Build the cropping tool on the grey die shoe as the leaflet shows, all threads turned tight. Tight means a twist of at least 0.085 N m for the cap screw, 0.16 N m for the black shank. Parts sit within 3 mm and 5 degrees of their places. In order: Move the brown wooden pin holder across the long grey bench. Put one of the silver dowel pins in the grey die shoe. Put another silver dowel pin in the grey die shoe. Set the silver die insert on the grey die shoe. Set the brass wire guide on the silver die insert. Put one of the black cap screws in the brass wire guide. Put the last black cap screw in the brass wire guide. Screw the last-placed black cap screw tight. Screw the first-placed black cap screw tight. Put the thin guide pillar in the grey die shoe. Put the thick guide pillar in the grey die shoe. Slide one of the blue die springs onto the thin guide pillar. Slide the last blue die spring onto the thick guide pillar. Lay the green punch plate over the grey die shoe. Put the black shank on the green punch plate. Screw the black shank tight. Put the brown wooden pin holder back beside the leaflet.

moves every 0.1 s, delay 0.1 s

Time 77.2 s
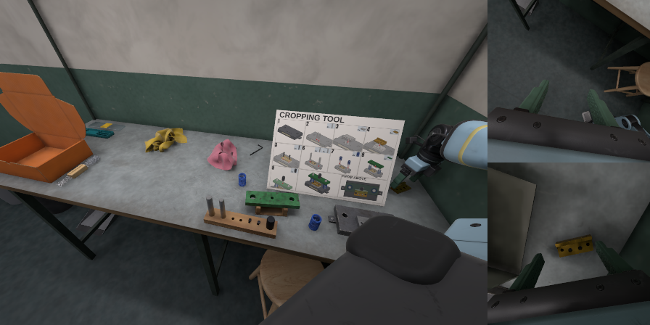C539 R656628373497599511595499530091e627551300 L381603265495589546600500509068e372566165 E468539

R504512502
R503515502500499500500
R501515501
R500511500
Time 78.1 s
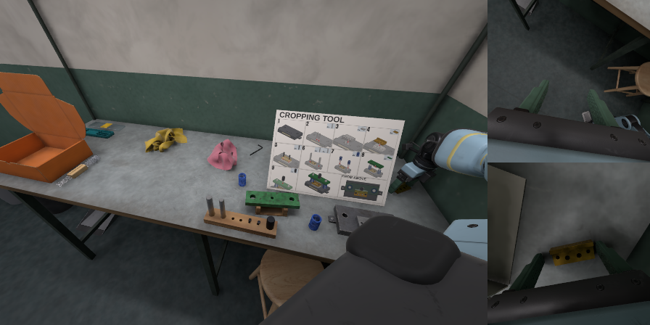C539 R657635374497599511595499531091e624557303 L381603265495589546600500509068e372566165 E468539

R500500500500500500460
R499500500499500501460
R500500500499500500490
R500501500500500500490
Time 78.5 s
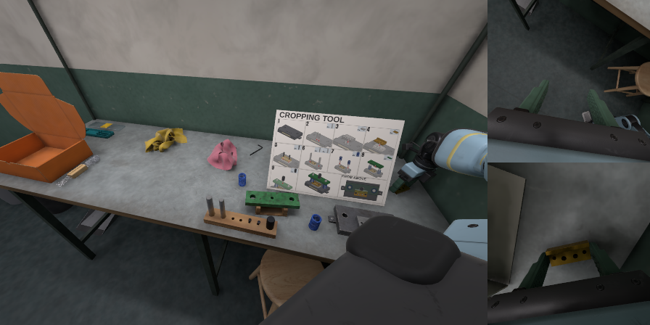C539 R657635374497599511595500531069e623558303 L381603265495589546600500509068e372566165 E468539

R500501500500500500490
hold
hold
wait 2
R500488500
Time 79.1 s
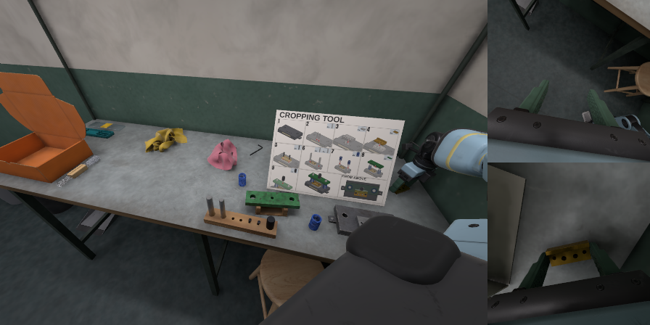C539 R657635374498599511595499531069e624558303 L381603265495589546600500509068e372566165 E468539

R500474500
R502459499499500497500
R502450498497501494500
R502442497494501491500
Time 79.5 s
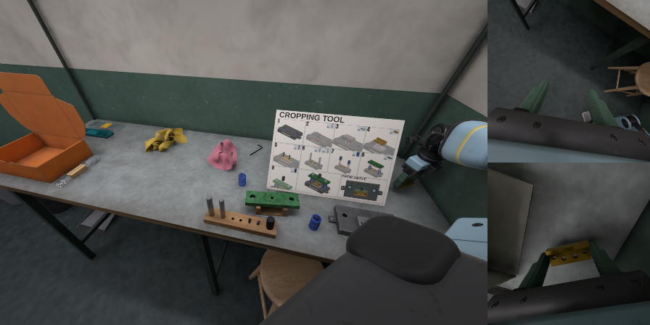C539 R657623373500600509595497531069e627549299 L381603265495589546600500509068e372566165 E468539

R501439497493501489500
R497438496494502488500
R488440495495503488500
R473448494498504490500
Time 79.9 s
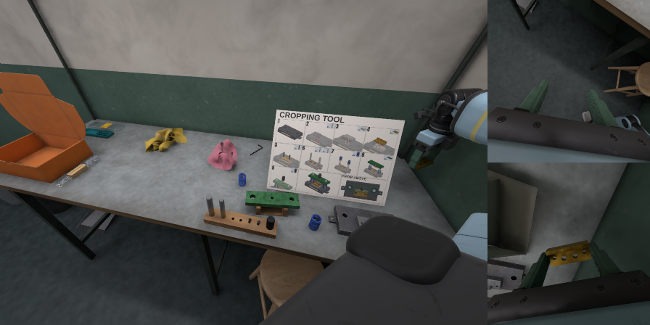C539 R657600372514599500595487530069e628545297 L381603265495589546600500509068e372566165 E468539

R458460494502505493500
R446474495505505496500
R440486495507504498500
R437496495508503501500
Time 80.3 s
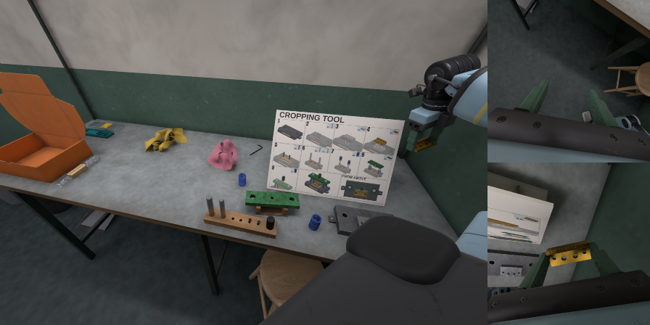C539 R637581370526597502594475522069e631540293 L381603265495589546600500509068e372566165 E468539

R436502495508502503500
R436509495508501504500
R436516494507499505500
R439524494505497507500
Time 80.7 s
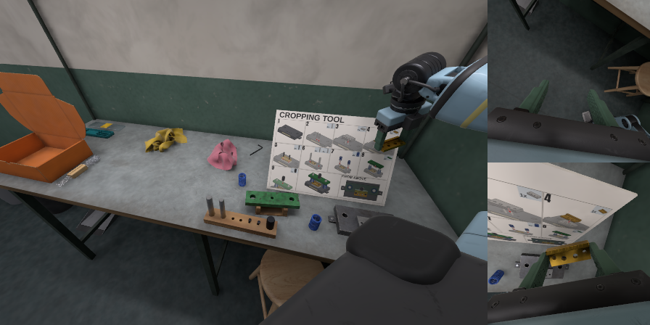C539 R610583368524596514595474516069e631540293 L381603265495589546600500509068e372566165 E468539

R440531494504495509500
R443535493504494511500
R445538493503492511500
R448538493503492511500
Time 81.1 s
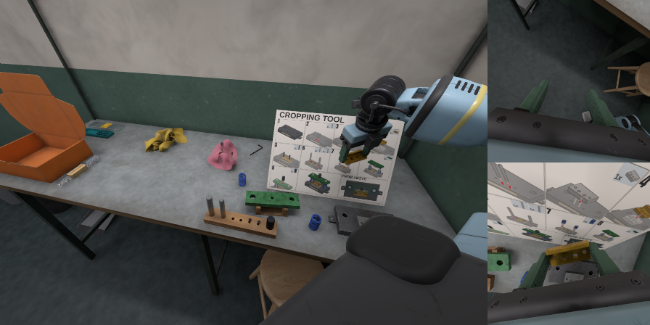C539 R588594367512597521597483520069e629543296 L381603265495589546600500509068e372566165 E468539

R451536493503493510500
R460528494502494508500
R472520496501496506500
R486510498
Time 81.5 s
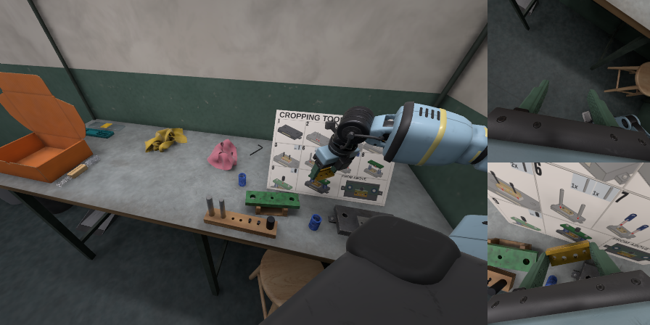C539 R566610365496596526595496530069e626550301 L381603265495589546600500509068e372566165 E468539

R496503499500499501500
hold
hold
R500500500
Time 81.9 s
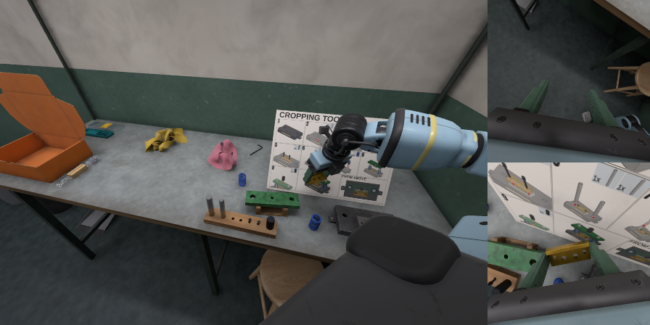C539 R564611365494596526595497531069e626550301 L381603265495589546600500509068e372566165 E468539

hold
B501502497
B503506488
B507512476
B511518464
B514523453
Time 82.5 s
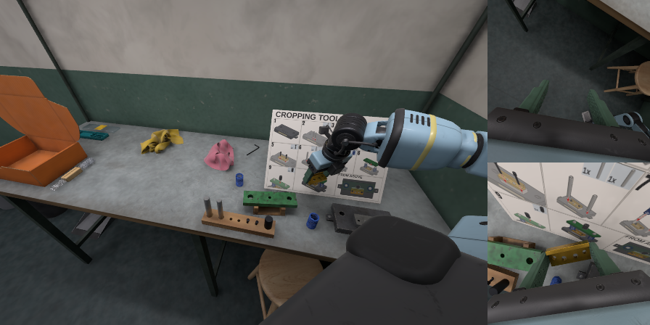C539 R564612365494596526595498531069e625550301 L381602265495589546600501509068e371566165 E468539

B516527444
B519531437
B520533433
B521533431
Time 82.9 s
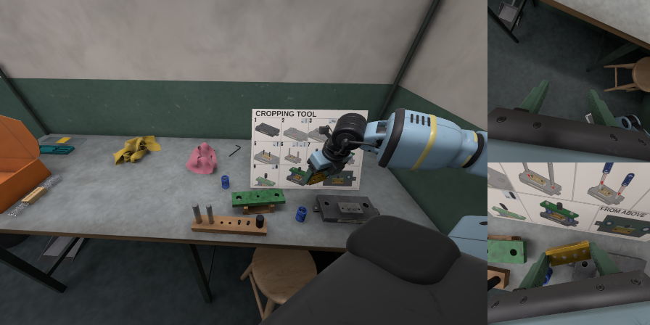C539 R564611365494596526595498531069e626550298 L381602265495589546600501509068e368566168 E468539

B521533431
B520532433
B518529438
B516526446
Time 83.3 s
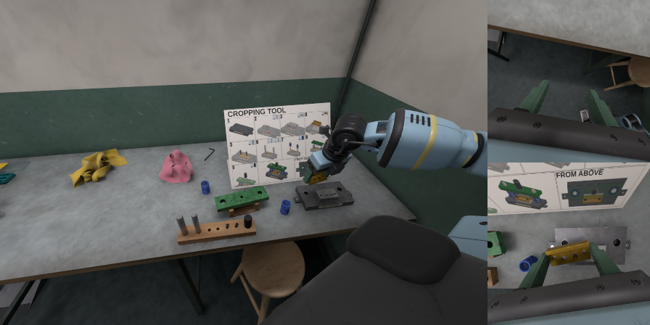C539 R564611365494596526595497531069e626550299 L381603265495589546600500509068e370566168 E468539

B513522455
B510517466
B506510478
B502504491
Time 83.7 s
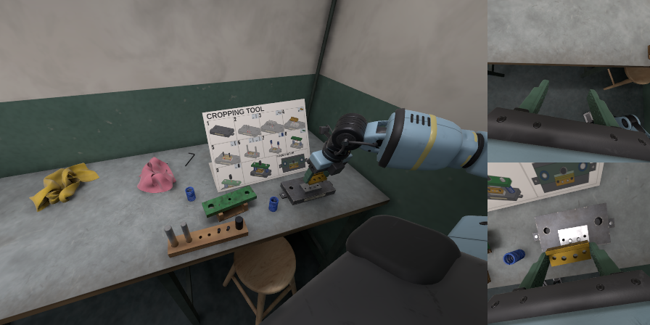C539 R564611365494596526595497531069e626550301 L381603265495589546600500509068e372566165 E468539

hold
hold
hold
hold
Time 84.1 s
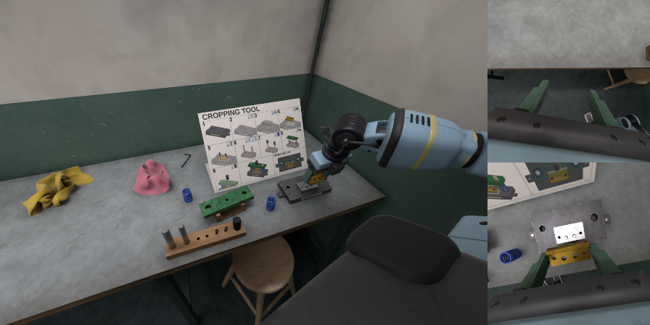C539 R564611365494596526595497531069e625550301 L381603265495589546600500509068e372566165 E468539

hold
hold
R500502505497501499500
R499505512493501498500
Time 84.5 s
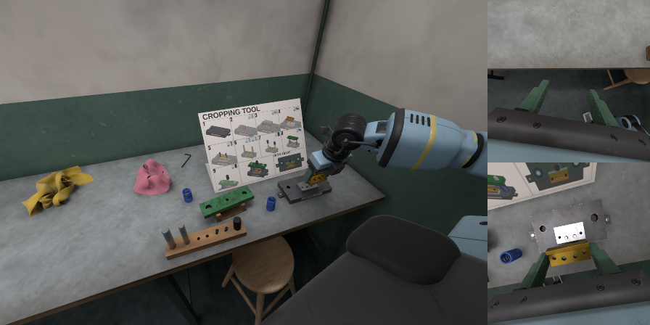C539 R564611365494596526595497531069e625551302 L381603265495589546600500509068e372566165 E468539

R497511516490501498500
R497516517489502498500
R498516512492501498500
R499513505
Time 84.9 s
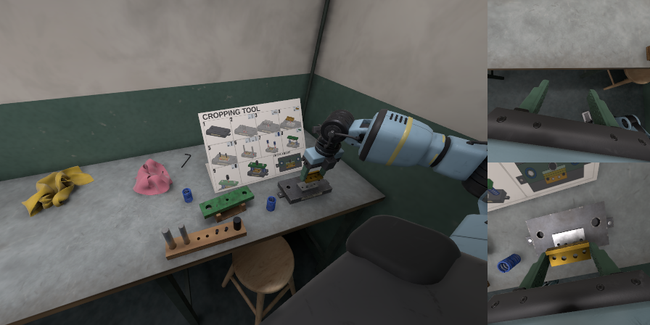C539 R563617372497599511596500529069e617561310 L381603265495589546600500509068e372566164 E468539

R500507501
hold
R500500500
hold
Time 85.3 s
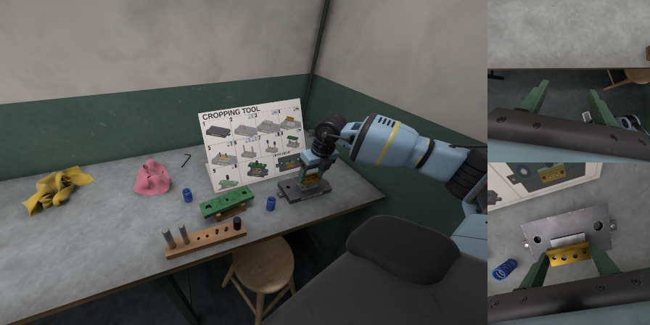C539 R563620372497599510595499530069e616562310 L381603265495589546600500509068e372566165 E468539

hold
R500502499499500500500
R500504499
R500505499499500499500
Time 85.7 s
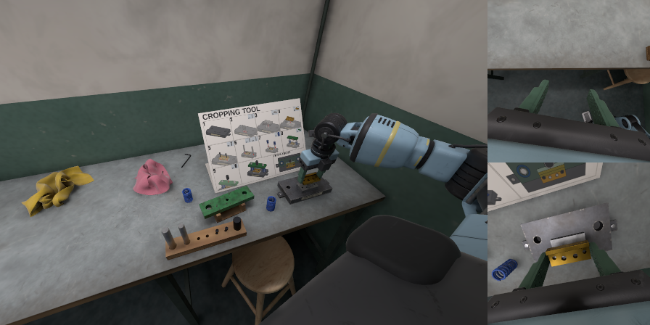C539 R563621372498600509595500530069e616562310 L381603265495589546600500509068e372566165 E468539

R501505500
R501505500499500500500
R500505499
R500505499
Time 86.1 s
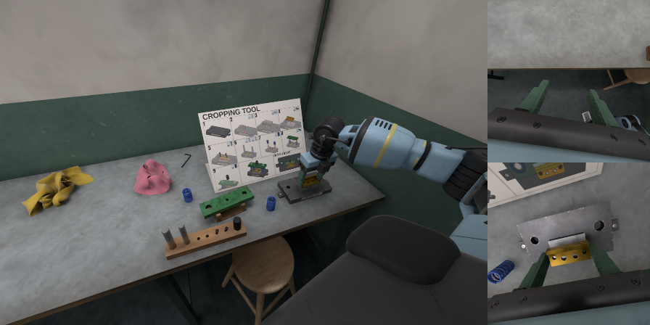C539 R564623372498600508595500530069e616563311 L381603265495589546600500509068e372566165 E468539

R500505500
R500505500
R500506500
R500505500
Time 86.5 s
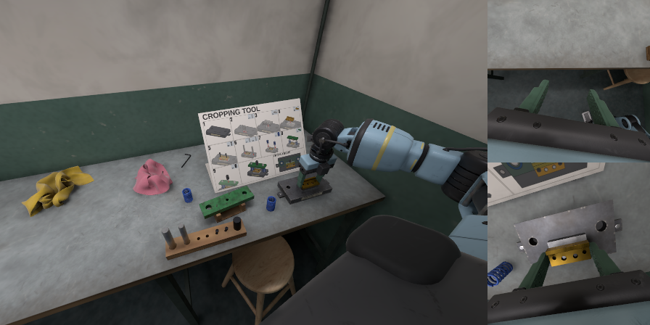C539 R564625372498600508595500530069e615564311 L381603265495589546600500509068e372566165 E468539

R500505499
hold
hold
R500500500500500500500
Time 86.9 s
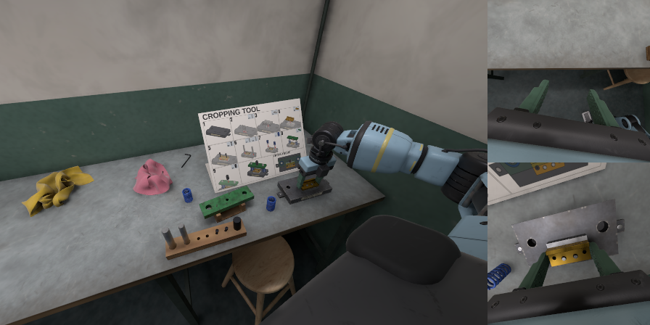C539 R564627372498600508596500530069e616564311 L381603265495589546600500509068e372566165 E468539

hold
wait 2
R500500500500500500514
hold
hold
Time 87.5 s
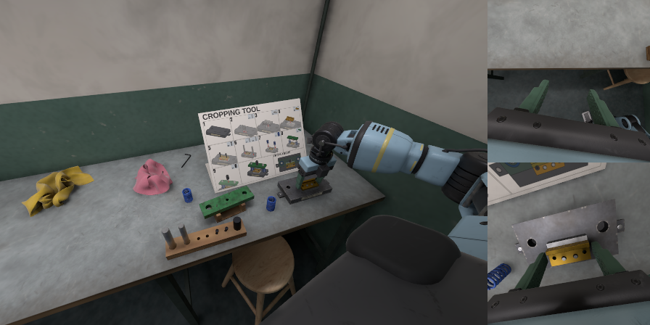C539 R564627372497600509596500530083e616564310 L381603265495589546600500509068e372566165 E468539

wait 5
R500499501499500499500
hold
hold
hold
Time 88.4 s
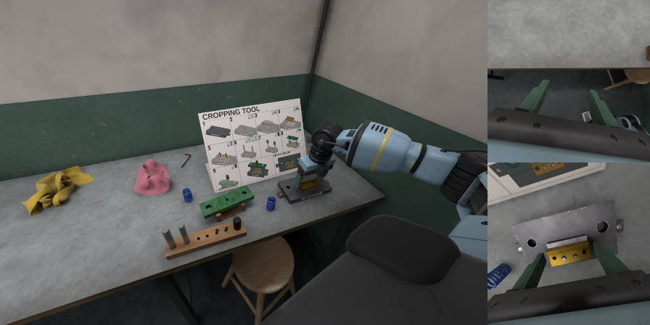C539 R564626372498600508596499530083e615564311 L381603265495589546600500509068e372566165 E468539

R500490499
R497479497500499500460
R482476489500494500460
R465481481499488499460
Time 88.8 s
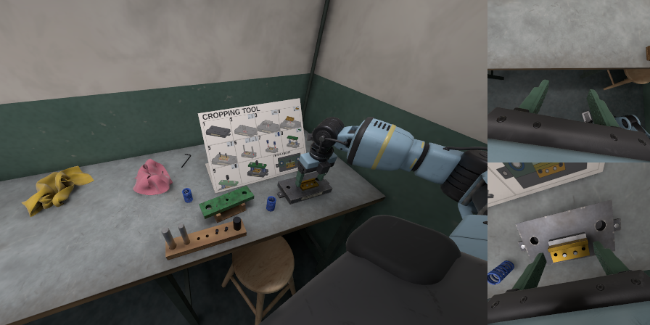C539 R563622372498600508595499530081e615563311 L381603265495589546600500509068e372566165 E468539

R453490474499485499460
R448498471499483499470
R447502469499482499500
R447501469499482499500
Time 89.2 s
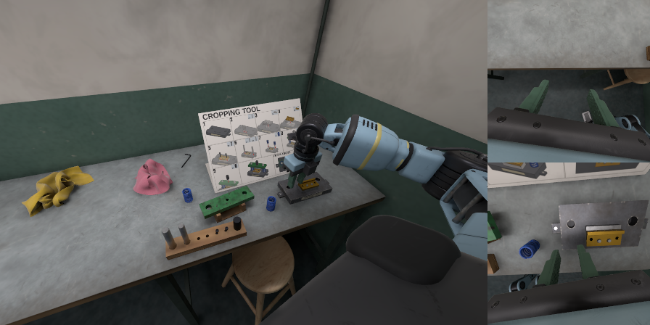C539 R544617362498600506587499550023e609567315 L381603265495589546600500509068e372566165 E468539

R447502469498483499500
R446502470498483499500
R446502469498482499500
R446501469499482499500
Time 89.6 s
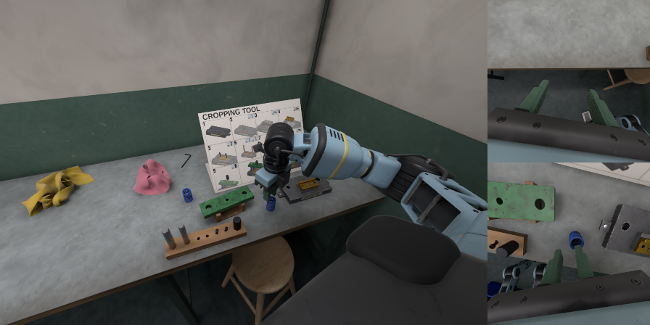C539 R520618349499600503570499571022e593575322 L381603265495589546600500509068e372566165 E468539

R447502469499482499500e451508510
R447502469499482499500e452498511
R448503470499483499500e451496508
R453505473498484499500e454496505
